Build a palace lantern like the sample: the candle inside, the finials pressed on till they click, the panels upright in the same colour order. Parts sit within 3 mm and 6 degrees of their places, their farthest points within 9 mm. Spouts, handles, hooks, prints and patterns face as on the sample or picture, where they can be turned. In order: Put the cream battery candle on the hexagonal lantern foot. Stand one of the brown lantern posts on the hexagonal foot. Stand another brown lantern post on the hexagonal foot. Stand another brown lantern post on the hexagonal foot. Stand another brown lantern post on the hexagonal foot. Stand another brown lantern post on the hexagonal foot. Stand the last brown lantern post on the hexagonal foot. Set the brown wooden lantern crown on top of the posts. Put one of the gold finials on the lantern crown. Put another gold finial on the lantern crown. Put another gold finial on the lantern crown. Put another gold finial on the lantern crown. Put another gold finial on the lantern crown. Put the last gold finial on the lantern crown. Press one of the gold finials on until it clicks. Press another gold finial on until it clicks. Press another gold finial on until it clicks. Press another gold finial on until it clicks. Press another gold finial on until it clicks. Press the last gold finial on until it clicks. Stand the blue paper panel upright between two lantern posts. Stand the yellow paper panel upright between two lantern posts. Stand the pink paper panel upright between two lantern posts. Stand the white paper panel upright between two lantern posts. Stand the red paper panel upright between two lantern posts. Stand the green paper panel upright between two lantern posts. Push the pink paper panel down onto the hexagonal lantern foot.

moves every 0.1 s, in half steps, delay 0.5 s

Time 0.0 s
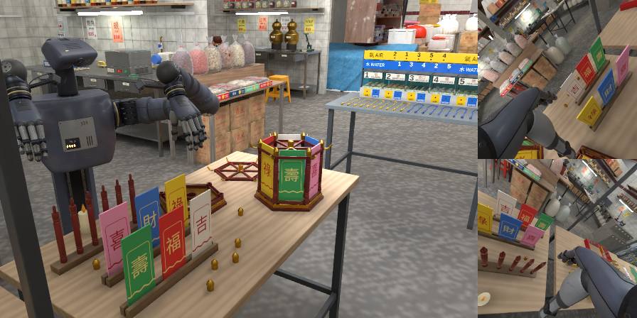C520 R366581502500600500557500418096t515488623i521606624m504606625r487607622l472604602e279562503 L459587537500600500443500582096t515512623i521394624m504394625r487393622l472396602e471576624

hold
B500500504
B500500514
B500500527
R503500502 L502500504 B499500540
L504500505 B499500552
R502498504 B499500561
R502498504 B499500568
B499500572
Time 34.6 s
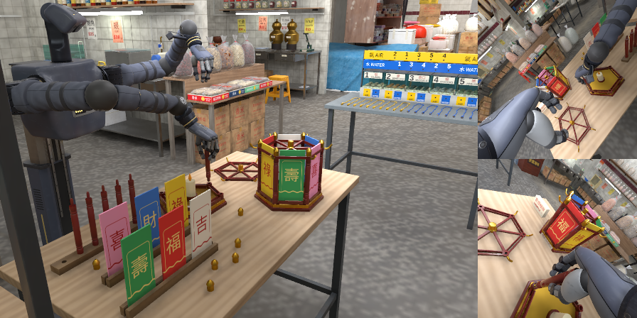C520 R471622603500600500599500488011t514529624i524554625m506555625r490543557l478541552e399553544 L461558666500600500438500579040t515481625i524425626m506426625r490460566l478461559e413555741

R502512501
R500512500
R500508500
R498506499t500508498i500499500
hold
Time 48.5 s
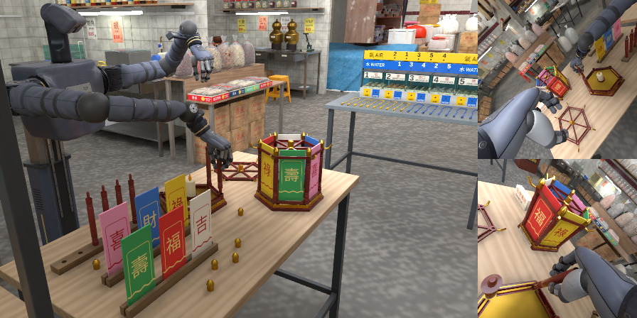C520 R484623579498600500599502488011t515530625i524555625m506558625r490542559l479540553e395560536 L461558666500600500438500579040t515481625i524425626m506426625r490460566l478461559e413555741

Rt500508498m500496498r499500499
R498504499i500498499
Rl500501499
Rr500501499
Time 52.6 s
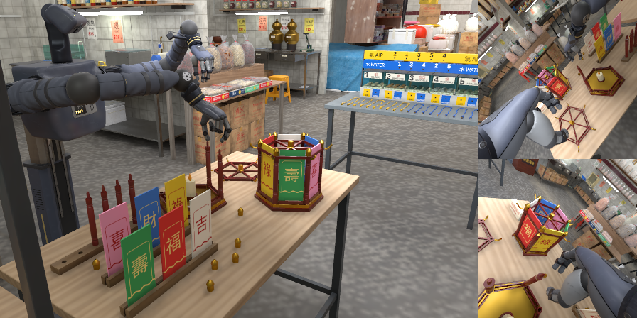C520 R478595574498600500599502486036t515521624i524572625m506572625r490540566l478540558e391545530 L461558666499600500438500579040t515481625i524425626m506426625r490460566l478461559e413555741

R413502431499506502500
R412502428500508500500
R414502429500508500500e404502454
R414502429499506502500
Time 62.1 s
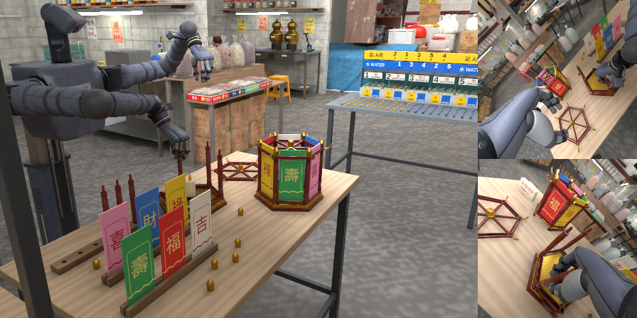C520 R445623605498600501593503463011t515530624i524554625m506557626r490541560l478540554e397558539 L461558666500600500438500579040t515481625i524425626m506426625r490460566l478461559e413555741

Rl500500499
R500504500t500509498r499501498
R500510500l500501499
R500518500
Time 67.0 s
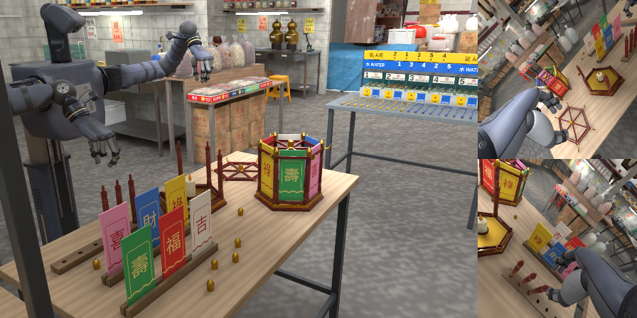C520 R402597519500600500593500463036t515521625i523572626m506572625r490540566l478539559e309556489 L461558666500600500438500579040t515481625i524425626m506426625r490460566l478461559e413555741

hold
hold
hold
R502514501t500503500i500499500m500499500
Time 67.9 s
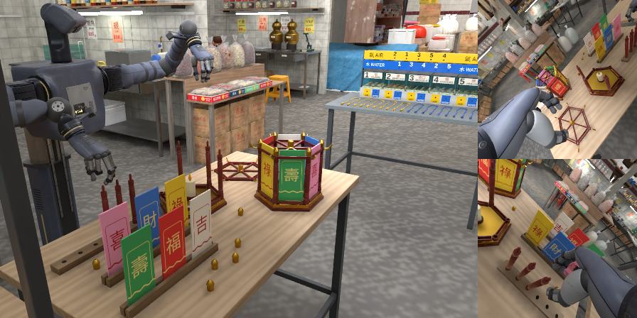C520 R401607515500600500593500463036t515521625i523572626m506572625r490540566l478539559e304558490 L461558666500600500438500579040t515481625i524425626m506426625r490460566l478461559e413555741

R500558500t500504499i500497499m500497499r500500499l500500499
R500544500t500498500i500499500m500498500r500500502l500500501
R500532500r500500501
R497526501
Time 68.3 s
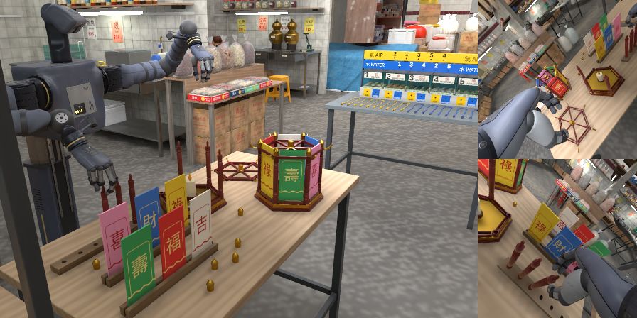C520 R401615515499600500593501463029t515526624i523569625m506570625r490540566l479539559e305560490 L461558666500600500438500579040t515481625i524425626m506426625r490460566l478461559e413555741

R500518500
R500512500
hold
hold
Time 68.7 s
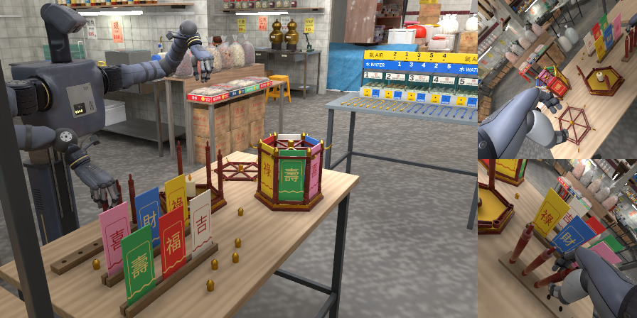C520 R401629515499600500593501463024t515529624i523567625m506568625r490540565l479539559e308562489 L461558666500600500438500579040t515481625i524425626m506426625r490460566l478461559e413555741

hold
Rt500504500i500496500m500496500
hold
Ri500496500m500496500
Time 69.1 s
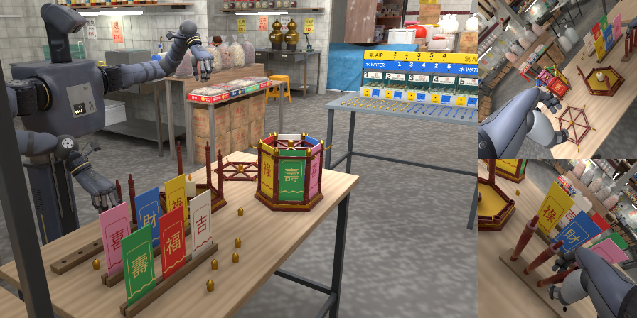C520 R401635515500600500593500463025t515527624i524568625m506567625r490540566l479539559e309563489 L461558666500600500438500579040t515481625i524425626m506426625r490460566l478461559e413555741

Rt500499500i500496500m500495500
Rt500498500i500496500
Ri500496500m500495500
Ri500495500m500495500
Ri500495500m500495500
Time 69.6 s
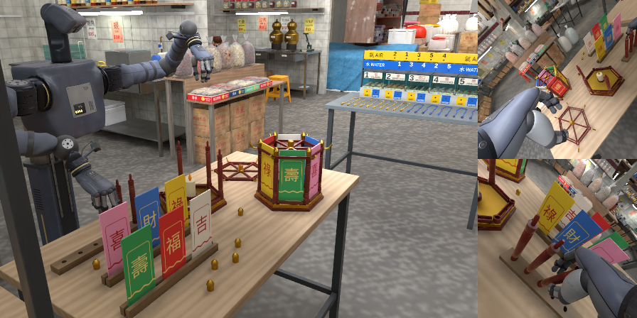C520 R401635515500600500593500463021t515529624i524565625m506564625r490540566l479539559e309564489 L461558666500600500438500579040t515481625i524425626m506426625r490460566l478461559e413555741

Ri500495500m500495500
Ri500495500m501500500
Ri500495500
Rt500505499i500499499m500498499
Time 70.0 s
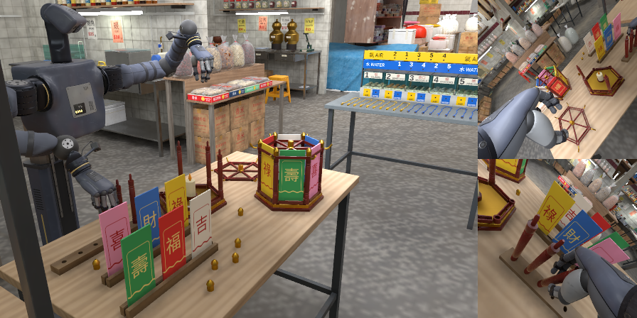C520 R401635515500600500593500463017t515528624i524560625m506559625r490540566l479539559e309563489 L461558666500600500438500579040t515481625i524425626m506426625r490460566l478461559e413555741

Rt500508499i499499499m500496499r500500498l500500498
Rt500507499i499500499r500500497
R500490500i499498499l501500497
R500474500t500506499m499496498r500500497
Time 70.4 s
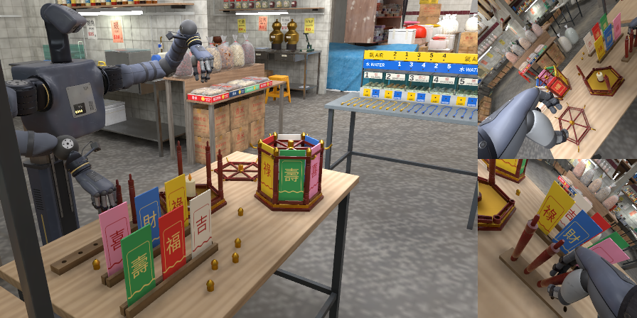C520 R401635515500600500593500463014t515526624i524555626m506555626r490540566l479539559e309563489 L461558666500600500438500579040t515481625i524425626m506426625r490460566l478461559e413555741

R500454500l501501498
R500436500r500501498l500501498
R500418500r500501498
R500404500
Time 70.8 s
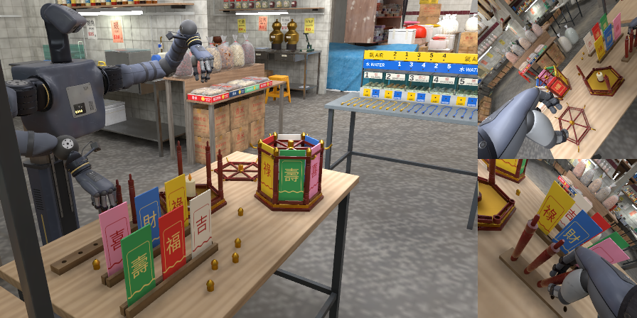C520 R401635515500600500593500463012t515528624i523554625m507555626r490540564l478539558e309563489 L461558666500600500438500579040t515481625i524425626m506426625r490460566l478461559e413555741

R500398500
R500396500e496478502
R502396501500500500500t500507498m500496498e506476501
R505396503m500495498r500501499l500500499e517476498
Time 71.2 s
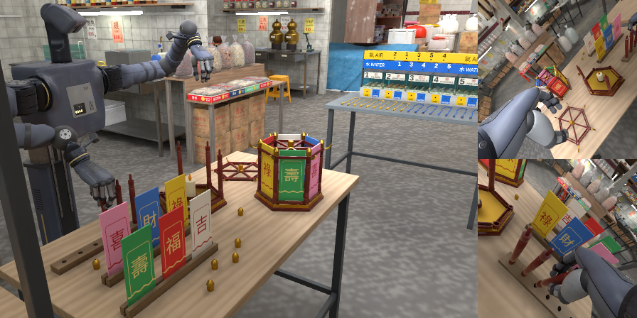C520 R401625515500600500593500463011t515528625i523554625m506555626r490541561l479540555e307562490 L461558666500600500438500579040t515481625i524425626m506426625r490460566l478461559e413555741

R522406513t500508498i500497499r499501498e541474494
R548424528l500501498
R569458540
R581498547t499505499i499499500m500496498
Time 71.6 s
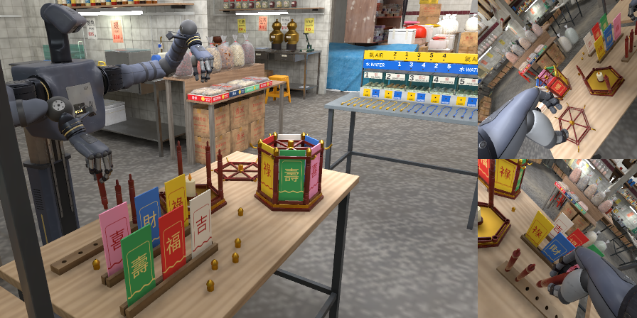C520 R401603515500600500593500463011t515528625i523554625m506555626r490541560l479540554e305558490 L461558666500600500438500579040t515481625i524425626m506426625r490460566l478461559e413555741

R585526549l501500501
R584540551t499506499r500500501e597492512
R582544550i500498499m500495498
R580544549t500508498i500497499
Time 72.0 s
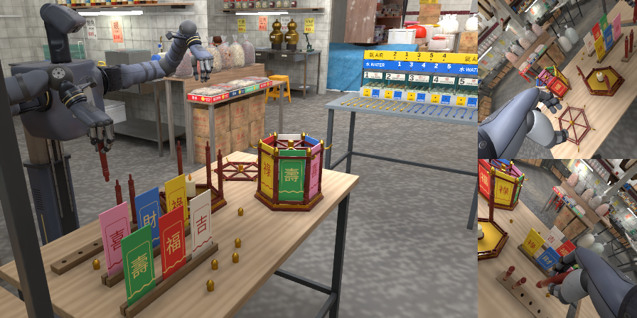C520 R406583518500600500593500463011t515529624i524554625m506555626r490542559l478541553e314552489 L461558666500600500438500579040t515481625i524425626m506426625r490460566l478461559e413555741

R580546549r500500499l500500499
R580544549m499494497
R580544549r500500498e584512539
R581544547e581512544
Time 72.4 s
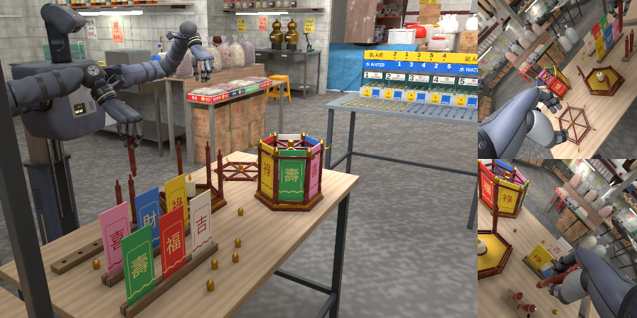C520 R424586529499600500593501463011t515528624i523554625m506555626r490542558l479541553e337548491 L461558666500600500438500579040t515481625i524425626m506426625r490460566l478461559e413555741

R581544547e579518551
R580546549e576520556
R570552543
R554560531
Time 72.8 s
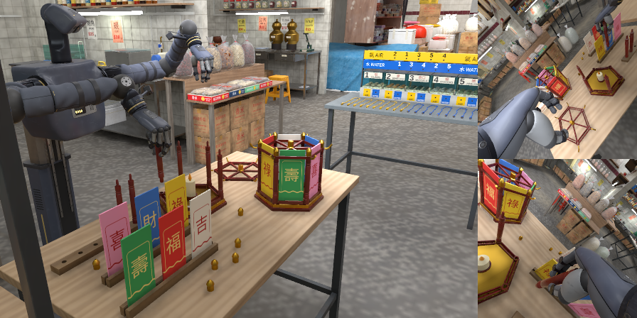C520 R440595539499600500593501463011t515529624i524554625m507555626r490542559l478541553e357550497 L461558666500600500438500579040t515481625i524425626m506426625r490460566l478461559e413555741

R534562517
R513552505
R503534499
R498518499t500505499i500499500m500495498
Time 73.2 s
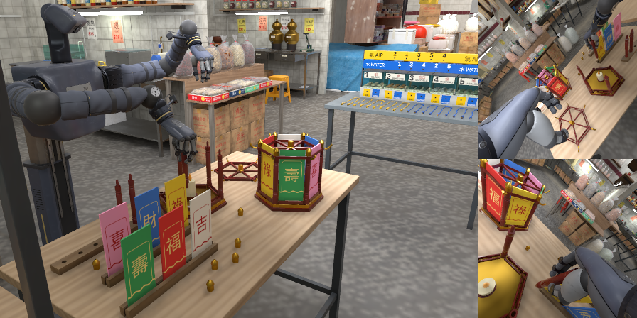C520 R460606551499600500593501463011t515529624i524553625m506555626r490542557l478541552e375554509 L461558666500600500438500579040t515481625i524425626m506426625r490460566l478461559e413555741

R497510501r500500501l501500501
hold
Rr500500502
hold
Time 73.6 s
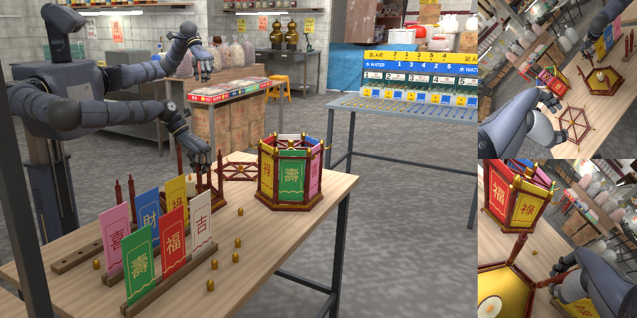C520 R468619556499600500593501463011t515529624i524553625m506555626r490542557l478541552e382561515 L461558666500600500438500579040t515481625i524425626m506426625r490460566l478461559e413555741

hold
hold
R505504499501500503500
R511510497500500504500
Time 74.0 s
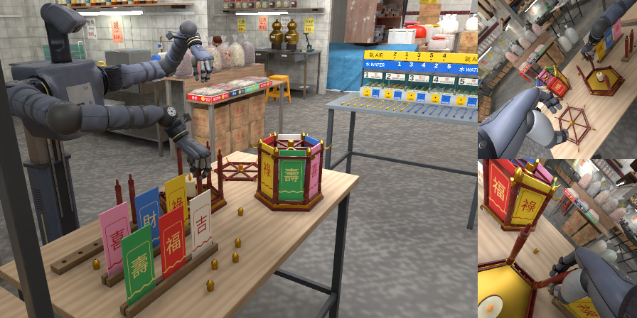C520 R468622556500600500593500463011t515528624i524554626m507555626r490542558l479541553e382563515 L461558666500600500438500579040t515481625i524425626m506426625r490460566l478461559e413555741

R510512499
R503512499
R498510499
R498508499
R500506500
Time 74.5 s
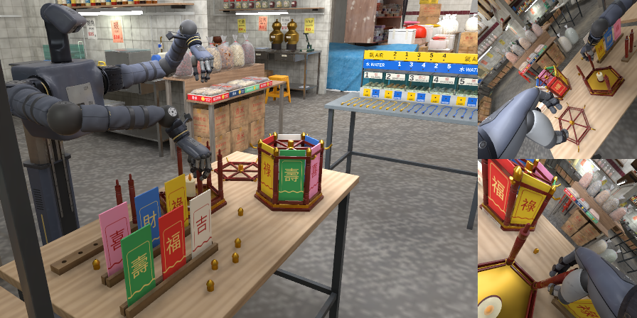C520 R469622556499600500593501463011t515528624i524554626m507555626r490542559l479541553e382563516 L461558666500600500438500579040t515481625i524425626m506426625r490460566l478461559e413555741

hold
Rt500507498i499498499
R500502500t500508498r500500499
R500502500m499495497l500500499
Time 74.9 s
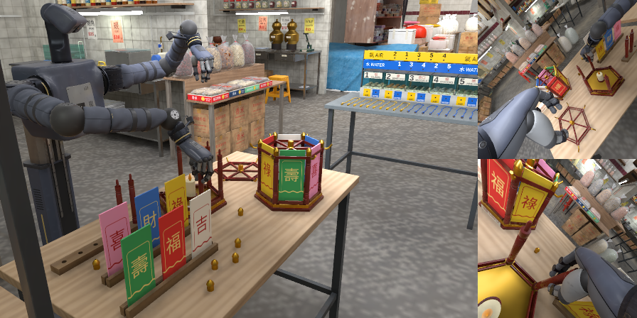C520 R470625556498600500593502463011t515528624i524554626m507555626r490542559l479541553e383564517 L461558666500600500438500579040t515481625i524425626m506426625r490460566l478461559e413555741

R502508501r500500498
R503516499498500499500t500507499
R503522499t500508498m500495498e502504504
R500526500
R500526500t500509498i500499500m500496499
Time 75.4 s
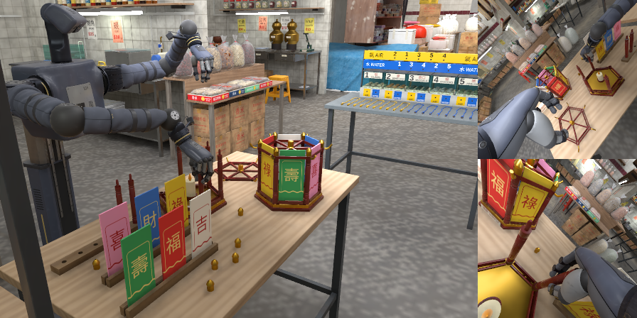C520 R470625556498600500593502463011t515528624i524553625m507555626r490542559l479541553e383564517 L461558666500600500438500579040t515481625i524425626m506426625r490460566l478461559e413555741

R501522498
R501516498
hold
hold
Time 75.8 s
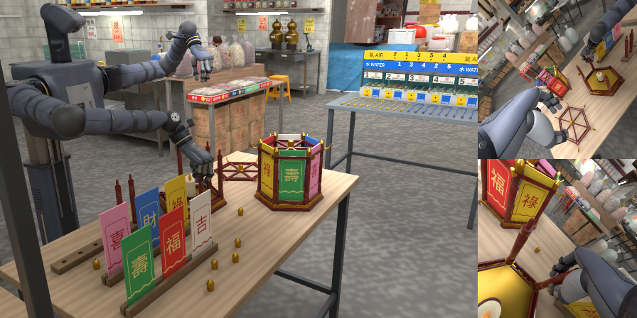C520 R470627556498600499593501463011t515527625i523553625m506554625r490542558l478541552e384565518 L461558666500600500438500579040t515481625i524425626m506426625r490460566l478461559e413555741

hold
R500512500t500505499m500498499
R500510500t500501500i500501500m500500501
Rt500498500i500502500m500502500
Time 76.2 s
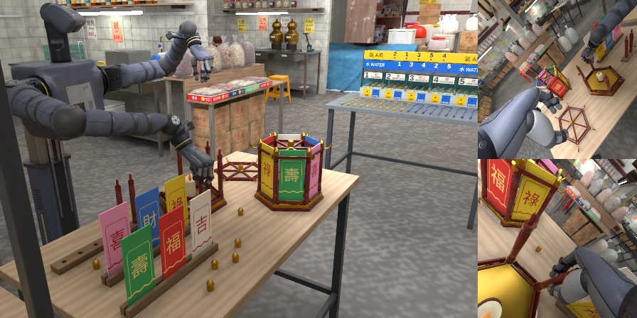C520 R470629556498600499593501463011t515527624i524553625m506553625r490542558l478541552e384566518 L461558666500600500438500579040t515481625i524425626m506426625r490460566l478461559e413555741

Rt500497500i500503500m500503500
Rt500496500i500504500m500504499
R498506499t500493500i500512500m500512500r500500502l500500502
R498490499t500492500i500517500m500516500r500499504l500500503
R501470498t500497500
R501442498t500502500l500500503
R500420500r500500502l501498503e499456495
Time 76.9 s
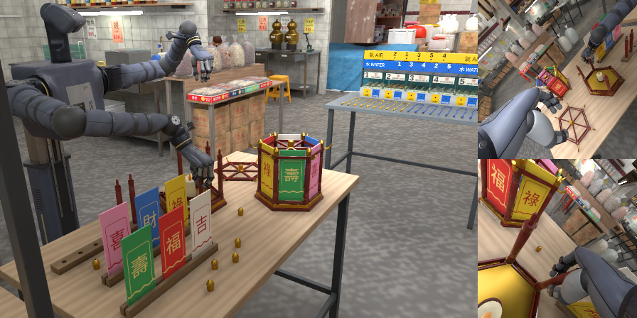C520 R470629556498600499593501463015t515525625i524554625m506555626r490542558l478541552e384566518 L461558666500600500438500579040t515481625i524425626m506426625r490460566l478461559e413555741

R499410502r500500502l501498503e496452495
R497408501r500500502l501499503e498452499
R493410496r500500502e493452496
R483414490500498500500r500500502l500500501
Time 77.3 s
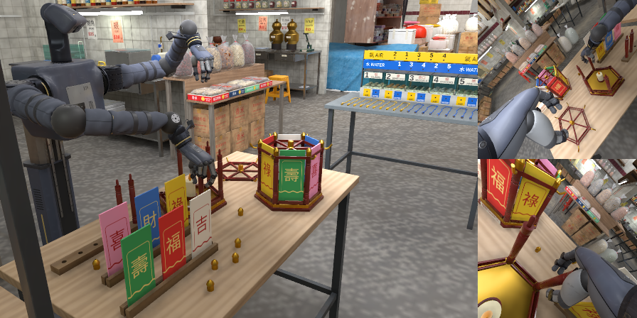C520 R470628556498600499593502463035t515518625i524568625m506568625r490541560l478541555e384565518 L461558666500600500438500579040t515481625i524425626m506426625r490460566l478461559e413555741

R451436476500494500500
R420464463500490500500r500499501
R402488454502488501500
R398498452503488499500
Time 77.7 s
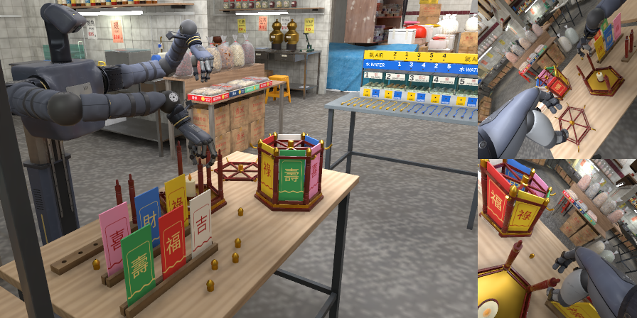C520 R470608556498600499593501463036t515521625i524572625m506573625r490541563l479539559e383555517 L461558666500600500438500579040t515481625i524425626m506426625r490460566l478461559e413555741

R400502453501488498500e397506438
R400504453500488500500e392506447
R400504453502488501500e387510455
R400504453502488501500e384514465
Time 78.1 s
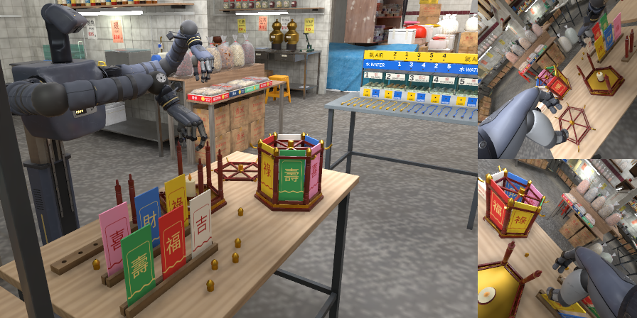C520 R460594551499600499594501466036t515521625i524572625m506573625r490541565l479539560e374549509 L461558666499600500438500579040t515481625i524425626m506426625r490460566l478461559e413555741

R400502453500488500500e379514474
R403506455500488500500e377514484
R418526462502490501500
R438546471501492503500
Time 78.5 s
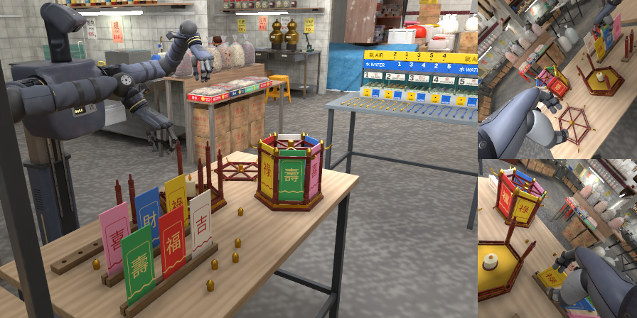C520 R438594541500600499597500475036t515521625i524572625m506573625r490540566l479539560e352550495 L461558666500600500438500579040t515481625i524425626m506426625r490460566l478461559e413555741

R465552484
R489546496
R500532500500500500500
R503518499
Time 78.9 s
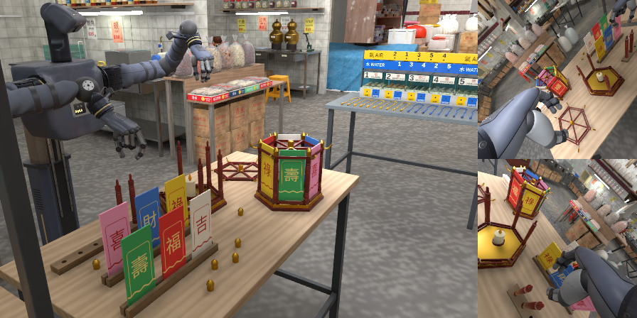C520 R417595530501600500599499484036t515521625i524572625m506573625r490540566l479539560e325553489 L461558666500600500438500579040t515481625i524425626m506426625r490460566l478461559e413555741

hold
hold
hold
hold
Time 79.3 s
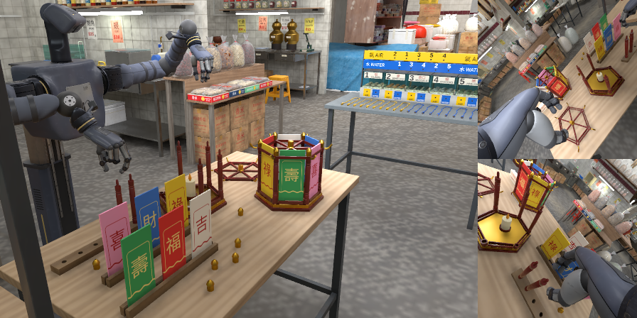C520 R408605526500600500599500488036t515521625i524572625m506573625r490540566l479539560e313557489 L461558666500600500438500579040t515481625i524425626m506426625r490460566l478461559e413555741

R502514501t500505500i500496500m500495500
R503532499
R501550498i500496500
R501564498t500504499i500499500
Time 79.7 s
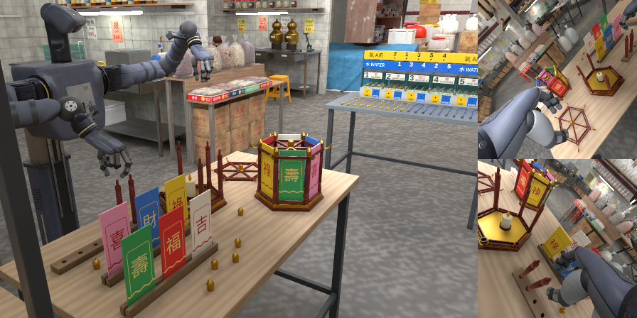C520 R408607526500600500599500488036t515521625i524572625m506573625r490540566l479539560e313558489 L461558666500600500438500579040t515481625i524425626m506426625r490460566l478461559e413555741

R500570500t500508498i500497500m500497499r500501498l500500498
R499570502t500500499i500499500m500499500r500500501l501500500
R499558502t500498500r500500501
R500544500t500496501m500501500l500500501
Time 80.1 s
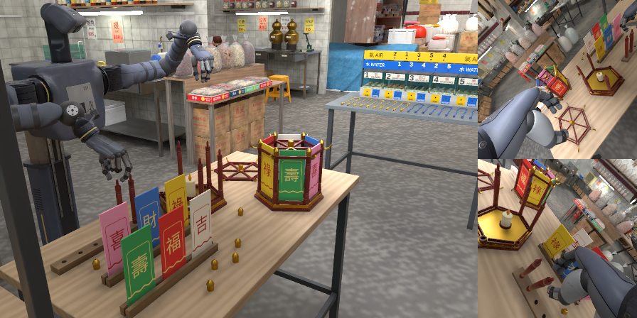C520 R408610526500600500599500488030t515525625i524570625m506569625r490540566l479539560e314559489 L461558666500600500438500579040t515481625i524425626m506426625r490460566l478461559e413555741

R500532500t500498501m500501500
R500526500
R500518500e507498500
R500510500
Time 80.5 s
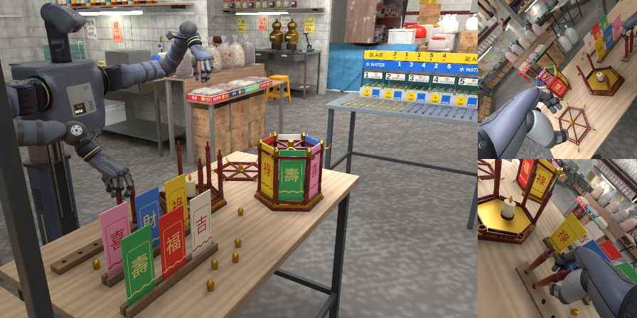C520 R408627526500600500599500488022t515529623i524567625m506566625r490540565l479539559e315563489 L461558666500600500438500579040t515481625i524425626m506426625r490460566l478461559e413555741

R500504500
hold
hold
Rt500505500i500497500m500496500
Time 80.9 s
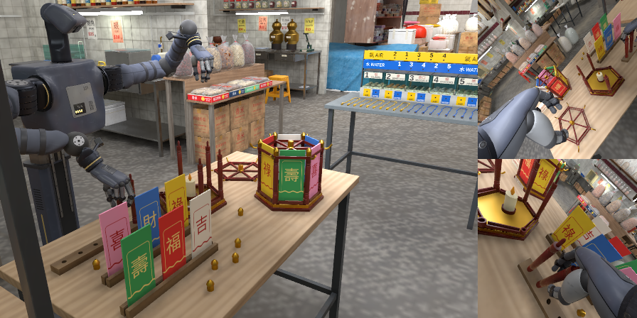C520 R408633526500600500599500488026t515526624i524567625m506567625r490540566l478539560e317565489 L461558666500600500438500579040t515481625i524425626m506426625r490460566l478461559e413555741

Ri500496500
Rt500505500i500496500m500495500
Rt500500499i500496500m500495500
Rt500499500i500496500m500495500
Ri500496500m500495500
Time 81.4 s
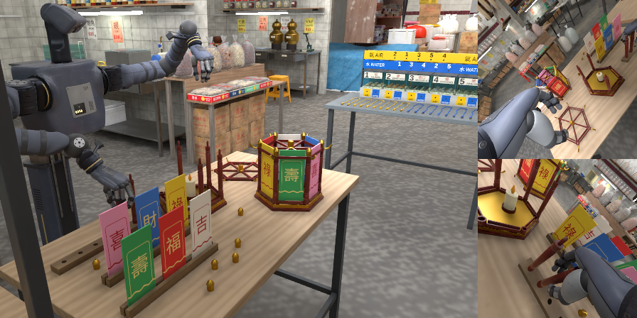C520 R408635526500600500599500488026t515526624i524567625m506567625r490540566l478539560e317564489 L461558666500600500438500579040t515481625i524425626m506426625r490460566l478461559e413555741

Ri500495500m500495500
Ri500495500m500495500
Ri500495500m501500500
Ri500495500m500501500
